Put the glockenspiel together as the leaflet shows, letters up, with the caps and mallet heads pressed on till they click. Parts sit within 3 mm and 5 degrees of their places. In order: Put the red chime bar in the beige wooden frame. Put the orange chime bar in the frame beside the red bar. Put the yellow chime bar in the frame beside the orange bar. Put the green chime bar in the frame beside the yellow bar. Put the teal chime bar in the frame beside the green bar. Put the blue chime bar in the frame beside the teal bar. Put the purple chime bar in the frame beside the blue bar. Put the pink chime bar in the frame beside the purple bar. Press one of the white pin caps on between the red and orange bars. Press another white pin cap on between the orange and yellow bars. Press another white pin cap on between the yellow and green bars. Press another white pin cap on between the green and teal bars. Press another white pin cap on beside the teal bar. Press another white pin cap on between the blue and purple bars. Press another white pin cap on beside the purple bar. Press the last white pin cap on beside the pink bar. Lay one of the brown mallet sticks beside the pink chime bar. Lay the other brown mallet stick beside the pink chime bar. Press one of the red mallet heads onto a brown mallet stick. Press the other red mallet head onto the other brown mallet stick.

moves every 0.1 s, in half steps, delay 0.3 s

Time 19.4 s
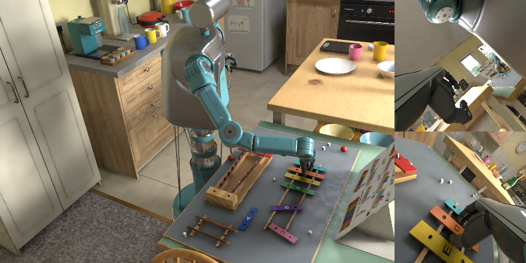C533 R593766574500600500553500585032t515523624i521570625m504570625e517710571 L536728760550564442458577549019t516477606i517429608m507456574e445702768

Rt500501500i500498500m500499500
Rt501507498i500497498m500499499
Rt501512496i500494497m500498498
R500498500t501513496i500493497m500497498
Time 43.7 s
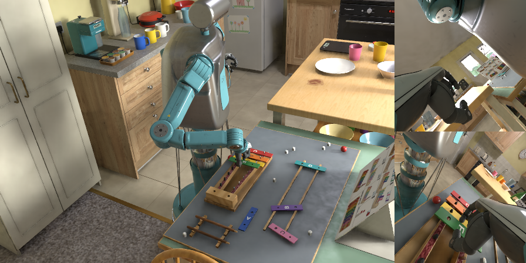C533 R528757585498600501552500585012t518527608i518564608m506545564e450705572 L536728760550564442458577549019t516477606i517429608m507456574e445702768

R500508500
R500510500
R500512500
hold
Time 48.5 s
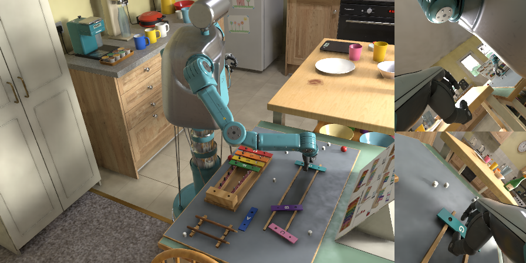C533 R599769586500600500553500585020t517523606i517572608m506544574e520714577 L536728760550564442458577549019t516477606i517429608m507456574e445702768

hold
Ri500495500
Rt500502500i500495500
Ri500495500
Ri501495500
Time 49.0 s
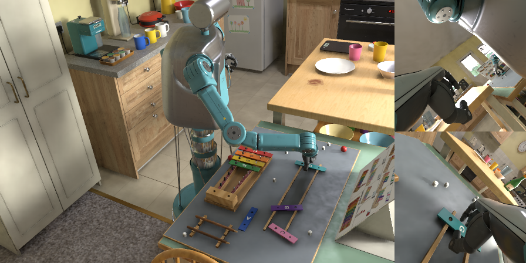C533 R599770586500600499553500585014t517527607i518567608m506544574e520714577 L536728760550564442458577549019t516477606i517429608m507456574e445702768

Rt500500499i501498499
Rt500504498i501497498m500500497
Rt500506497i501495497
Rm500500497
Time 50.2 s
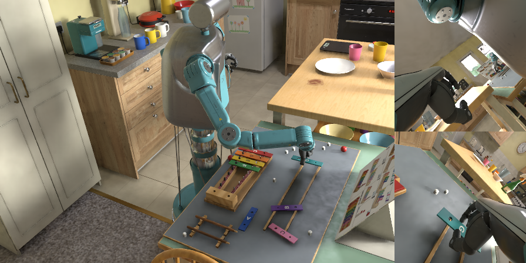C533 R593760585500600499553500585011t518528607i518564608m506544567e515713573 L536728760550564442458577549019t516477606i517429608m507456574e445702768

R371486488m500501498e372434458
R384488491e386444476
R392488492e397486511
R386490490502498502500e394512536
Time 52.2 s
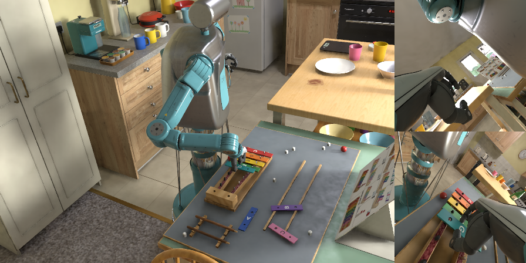C533 R522757577498600501552500585012t518528607i517564608m506545563e447705575 L536728760550564442458576549019t516477606i517429608m507456574e445702768

R500508500
R500510500
R500510500
R500510500
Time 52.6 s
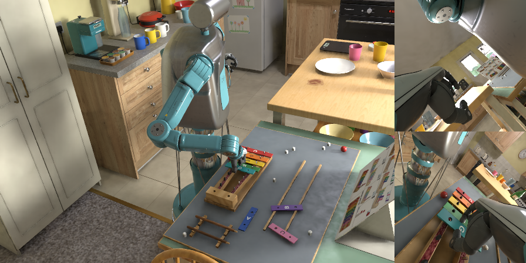C533 R522759578498600502552500585012t518528607i517564608m506545563e447705575 L536728760550564442458577549019t516477606i517429608m507456574e445702768

R500506500
hold
R500500500
hold
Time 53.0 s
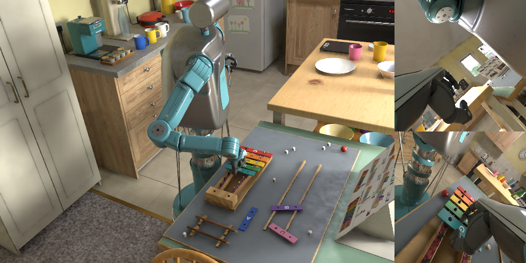C533 R522761577498600502552500585012t518528607i517564608m506545563e447706575 L536728760550564442458577549019t516477606i517429608m507456574e445702768

Rt500505497i501493497
R500504500t500502499i500498499
R500506500t500499500i500501500
Rt500498500
R500496500t500497500i500502500
R500484498t500497500i500503500
R501472492500504502500t499496500i499506500m500499504
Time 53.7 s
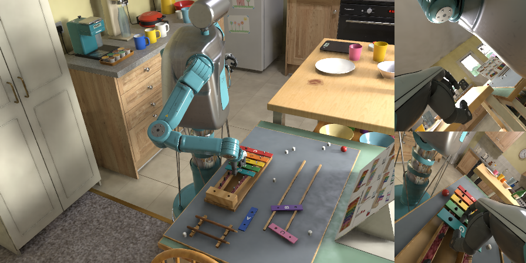C533 R522762577498600502552500585012t518528607i517564608m506545563e447706575 L536728760550564442458577549019t516477606i517429608m507456574e445702768

R503464475500518502500m500498507
R502464455500534500500m500498507
R503480431500552498500t500500499i500501499m500500506
R505496413500566498500m500501505
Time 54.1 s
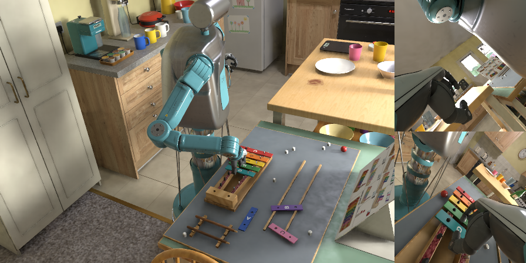C533 R522758577497600502553500585017t517524607i517568608m506545564e447705575 L536728760550564442458577549019t516477606i517429608m507456574e445702768

R507504400498574500500
R507506396498578500500m500500502
R507506394496578499500
R507506394496578501500
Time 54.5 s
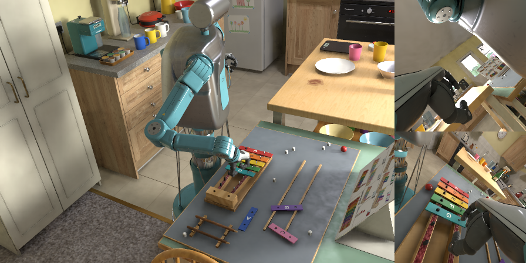C533 R524754563499600503580499561020t517522606i517571608m506543572e445706577 L536728760550564442458577549019t516477606i517429608m507456574e445702768

R507506394496578501500
R507506398496578501500
R507504410496568501500
R507504427496556501500
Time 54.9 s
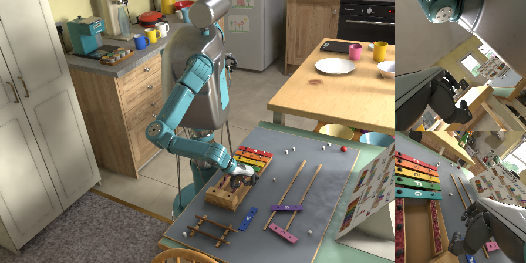C533 R525755541499600502600500507020t517522606i517571607m506543574e446709579 L536728760550564442458577549019t516477606i517429608m507456574e445702768

R504508451496538501500
R502512471496520501500e509502495
R502514488498508500500e504500498
R502514498
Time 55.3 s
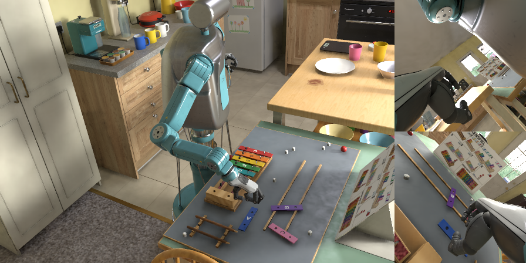C533 R526756522500600501591501458020t517523606i517571607m506543574e451711577 L536728760550564442458577549019t516477606i517429608m507456574e445702768

hold
R500504500
hold
hold
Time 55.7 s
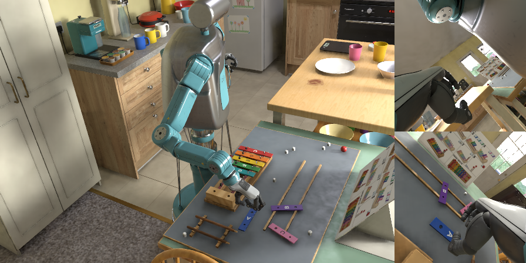C533 R527759518500600500587500450020t517523606i517571607m506543574e452711576 L536728760550564442458577549019t516477606i517429608m507456574e445702768

R500510500500502500500
R498522500
R498536500
R498544500500502500500
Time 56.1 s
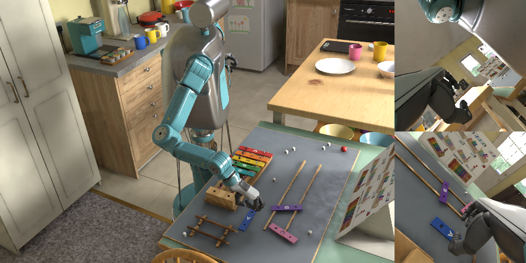C533 R527759518500600500587500450020t517523606i517571607m506543574e452711576 L536728760550564442458577549019t516477606i517429608m507456574e445702768

R498544500
R500534500
R500522500
R500512498
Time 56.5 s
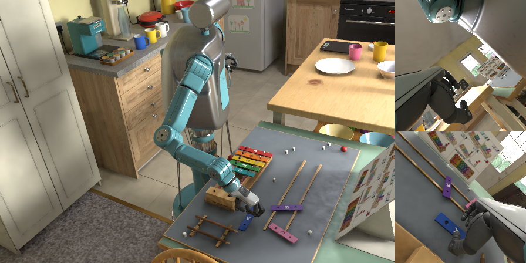C533 R526767518500600500586500449020t517523606i517571607m506543574e453714577 L536728760550564442458577549019t516477606i517429608m507456574e445702768

R500504500
hold
hold
hold
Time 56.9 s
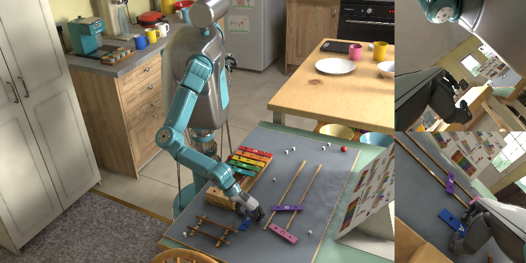C533 R526772518500600500586500448020t517523606i517571607m506543574e454715578 L536728760550564442458577549019t516477606i517429608m507456574e445702768

Rt500505500i500495500
hold
Ri500495500
Ri500495500
Rt500501500i500495500
Rt501502500i501495500
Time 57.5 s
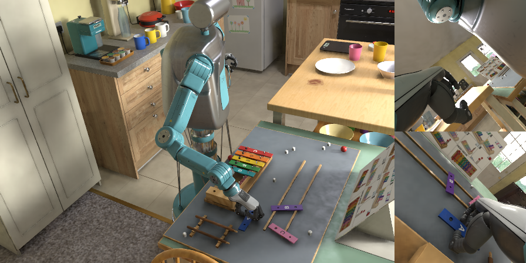C533 R526772518500600500586500448014t517526606i517567607m506543574e454715578 L536728760550564442458577549019t516477606i517429608m507456574e445702768

Rt500500499i500499499
Rt500503499i500497498m500500498
Rt500506498i501494497m500500497
Rm500500497
R500494500500498500500t501507497i502492497m500500497
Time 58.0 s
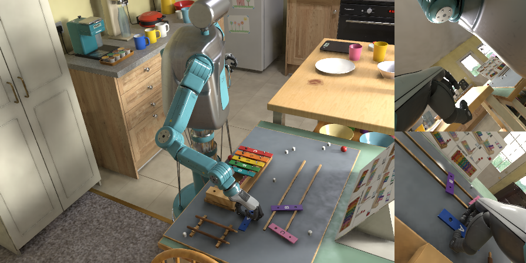C533 R527771518500600500586500449012t517527606i518564608m506543574e454715578 L536728760550564442458577549019t516477606i517429608m507456574e445702768

R500480502m500500497
R506456513500490500500m500500497
R510434531500476500500t500507497m500500497
R515422553500458500500
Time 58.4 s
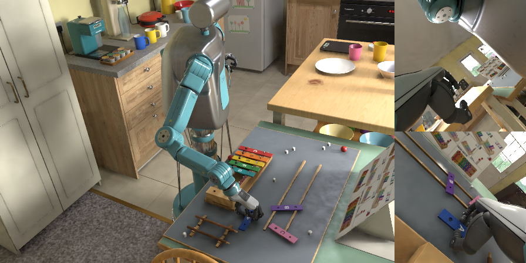C533 R526771518500600500586500449011t517528607i518564608m506543570e454715578 L536728760550564442458577549019t516477606i517429608m507456574e445702768

R516422577500440500500m500500497
R512436591500428500500
R505462600502422500500m500500497
R495484601502420500500
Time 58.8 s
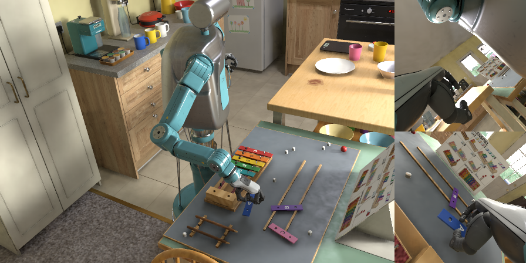C533 R529756526500600500595500470011t518528607i519564608m506544567e450710576 L536728760550564442458577549019t516477606i517429608m507456574e445702768

R484494599502418500500
R474498594502418502500m500501499
R465500589502420502500
R461502576502426500500
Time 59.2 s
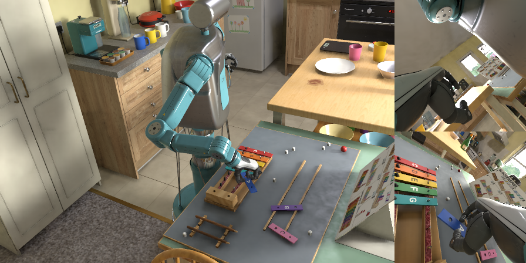C533 R529749547500600499596500526011t517528607i519564608m506544564e446705576 L536728760550564442458577549019t516477606i517429608m507456574e445702768

R463504559502436500500
R471512542502452502500
R481524525502472502500
R489528511502486500500
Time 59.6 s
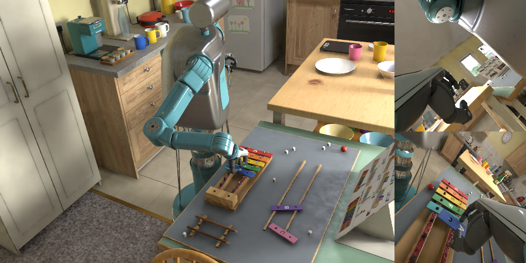C533 R521749565500600499568501574011t517528607i519564608m506544563e444703576 L536728760550564442458577549019t516477606i517429608m507456574e445702768

R496526502
R500516500
R500508500
hold
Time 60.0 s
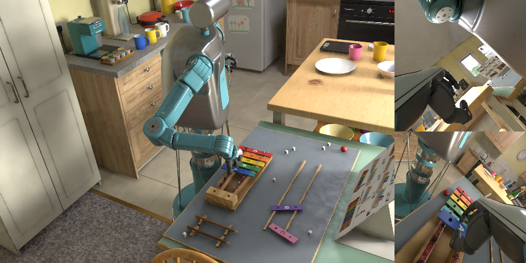C533 R518754569500600500552500585011t517528607i519564608m506545563e444703575 L536728760550564442458577549019t516477606i517429608m507456574e445702768

hold
hold
R502504500500504502500
R502508498500506502500
R502510498500506500500
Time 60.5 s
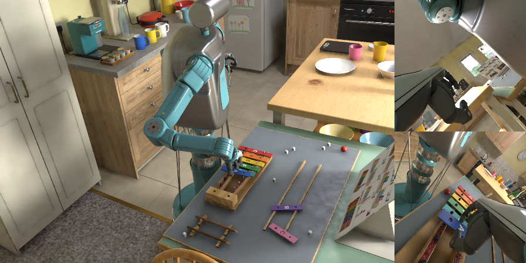C533 R518755569500600500552500585011t517528607i519564608m506545563e444703576 L536728760550564442458577549019t516477606i517429608m507456574e445702768

R500508500
R500506500500502500500
R500506500
R500508500
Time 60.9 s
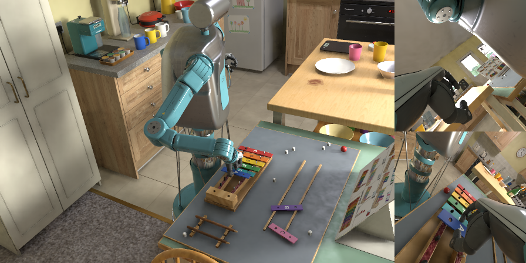C533 R518757569499600500555500583011t517528607i519564608m506545563e444704576 L536728760550564442458577549019t516477606i517429608m507456574e445702768

R500510500
R500510500
R500510500
R500508500
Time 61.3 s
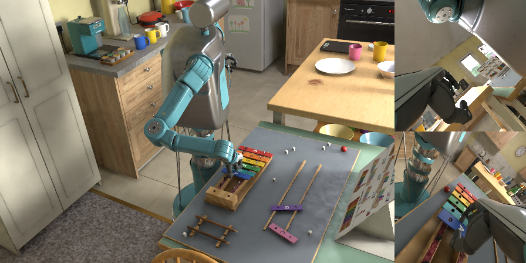C533 R518759569499600500556500583011t517528607i519564608m506545563e444704576 L536728760550564442458577549019t516477606i517429608m507456574e445702768

hold
hold
hold
R500502500t501504498i500496498
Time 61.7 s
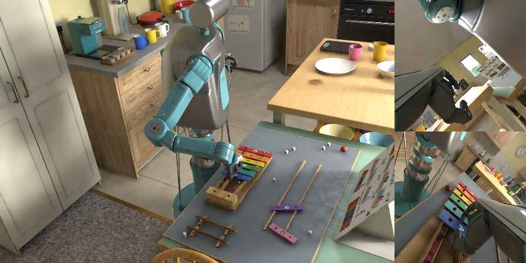C533 R518761569499600500556500583011t517528607i519564608m506545563e445705577 L536728760550564442458577549019t516477606i517429608m507456574e445702768

R500506500t500499500i500499500
R500504500i500501500
R500496500t499498500i500502500
R500484500500502500500t500497500i500504500m500500501
R504472498500506500500t499495500i499506499m500499505
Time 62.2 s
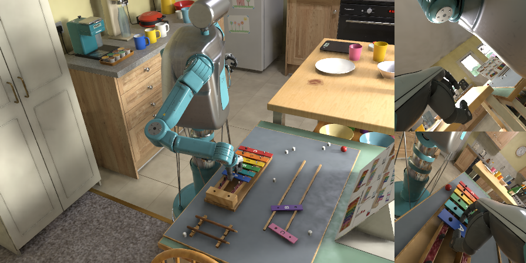C533 R518762569499600500556500583012t518527607i518564608m506545563e445705577 L536728760550564442458577549019t516477606i517429608m507456574e445702768

R511464491500516500500t500497499m500500506
R520462481500530500500m500500506
R529476472500548500500i499501500m500500506
R538490463500562500500m500499505
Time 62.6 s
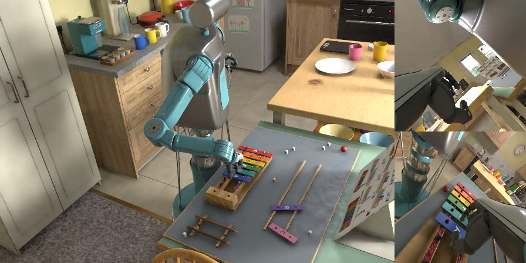C533 R518757568500600500559500581018t517523607i518569608m506544566e444705577 L536728760550564442458577549019t516477606i517429608m507456574e445702768

R545498458500570500500e503514508
R549500455500574500500m500500502e505514505
R549502455500576498500
R547502454498576498500
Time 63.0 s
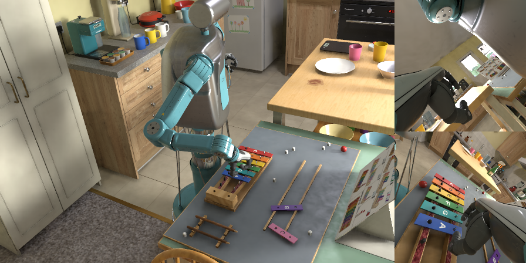C533 R525753562499600501585501553019t517523606i517571607m506543573e444706578 L536728760550564442458577549019t516477606i517429608m507456574e445702768

R547502454498576500500
R549502455498576500500
R549502455498576498500e549542504
R549502455498576498500e561548506
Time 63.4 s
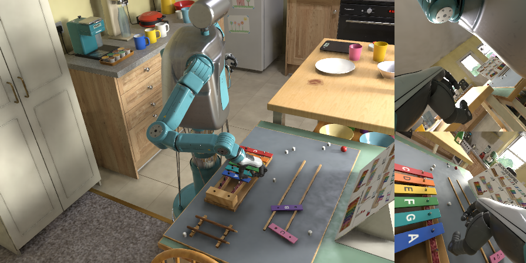C533 R536753552499600501600501500019t517523606i517571608m506543574e446709579 L536728760550564442458577549019t516477606i517429608m507456574e445702768

R549502455498578500500
R548500453498578500500
R548500453498576500500
R548502453498576502500
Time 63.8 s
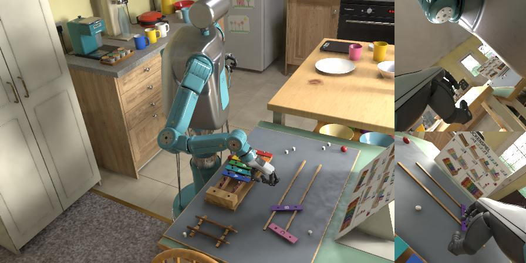C533 R546753543500600501584501446019t517523606i517571608m506543574e456717579 L536728760550564442458576549019t516477606i517429608m507456574e445702768

R547502456498576502500
R547502458498574500500
R540500463498564500500
R532500470498552502500
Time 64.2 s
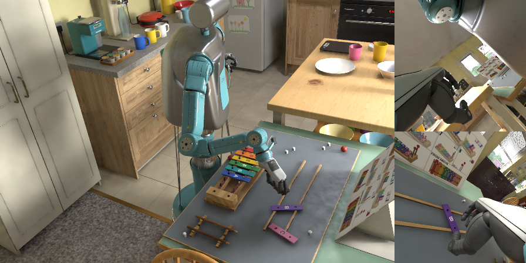C533 R556754533500600501542501409019t517523606i517571608m506543574e476724578 L536728760550564442458576549019t516477606i517429608m507456574e445702768

R520506481498534502500
R511512491498518502500
R503514496
R502514500
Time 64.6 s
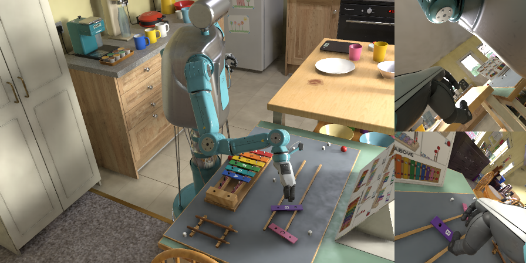C533 R564754525500600501500501400019t517523606i517571608m506543574e498725578 L536728760550564442458576549019t516477606i517429608m507456574e445702768

hold
hold
hold
R498512500
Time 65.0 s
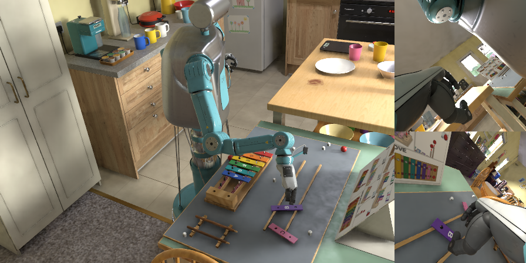C533 R565757525499600500495500400019t517523606i517571608m506543574e502725579 L536728760550564442458577549019t516477606i517429608m507456574e445702768

R498524500
R498538500500502498500
R498546500
R498544500
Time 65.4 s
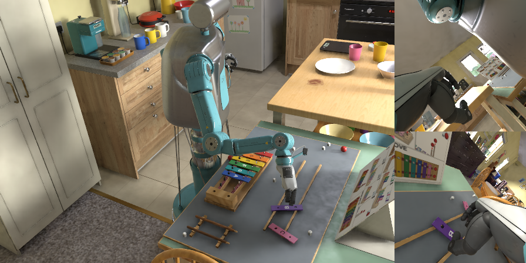C533 R565758525499600500495500400019t517523606i517571608m506543574e501725580 L536728760550564442458577549019t516477606i517429608m507456574e445702768

R500536500
R500522500
R500510500
R498504498
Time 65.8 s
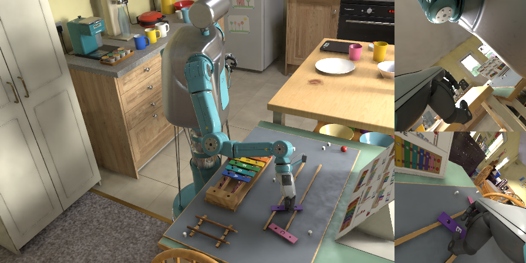C533 R565767525500600500494500400019t517523606i517571608m506543574e500727582 L536728760550564442458577549019t516477606i517429608m507456574e445702768

hold
R500500500
hold
Rt500503500i500497500
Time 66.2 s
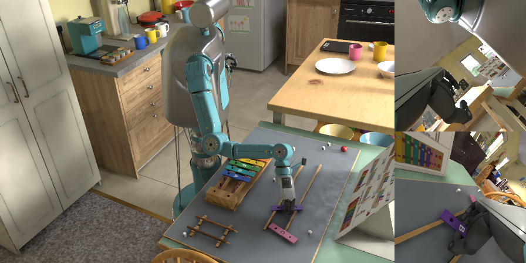C533 R565770525500600500494500400019t517523606i517571608m506543574e500727583 L536728760550564442458577549019t516477606i517429608m507456574e445702768

Rt500505500i501495500
hold
Ri501495500
Rt500502500i500495500
Ri500495500
Rt500499499i500499499
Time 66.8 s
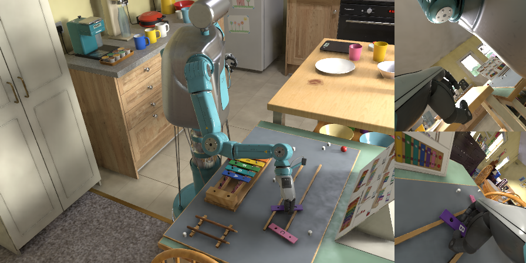C533 R565770525500600500494500400013t517527606i518567608m506543574e500728583 L536728760550564442458577549019t516477606i517429608m507456574e445702768

Rt500503499i501497498m500500497
Rt500506498i501495497
Rm500500497
R500500500t501507497i501492497m500500497
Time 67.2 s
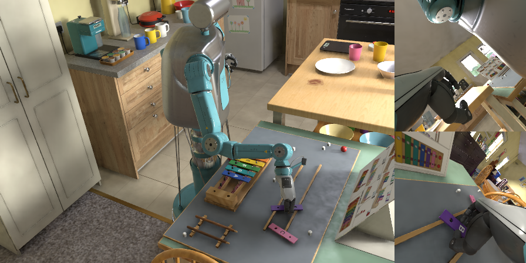C533 R565770525500600500494500400012t517527606i518564608m506543574e500727583 L536728760550564442458577549019t516477606i517429608m507456574e445702768

R500490500m500500497
R498478500500496500500m500500497
R491468505500486500500m500500497
R479464513500472500500
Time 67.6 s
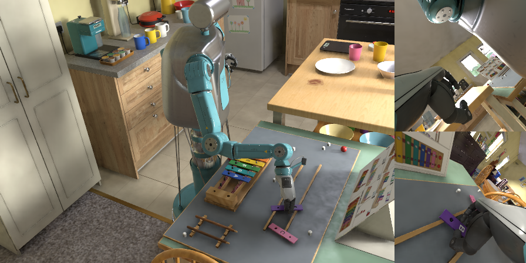C533 R565769525500600500494500400011t518528607i518565608m506544570e500727583 L536728760550564442458577549019t516477606i517429608m507456574e445702768

R469472522500454500500t500507497m500500497e419494484
R457482530500438500500
R450486535502428500500m500500497
R448486537502424500500
